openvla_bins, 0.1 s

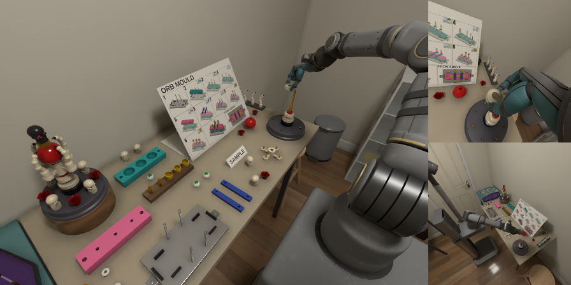R 295 -219 838, -32 76 57, -10 -63 77, 15, tips 13 20 104, 13 58 105, 6 38 53. Base. Camera 1400, 0 -77 -64

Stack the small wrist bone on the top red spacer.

134 126 134 128 136 135 2 128 128 128 128 128 128 128 128 128 128 128 128
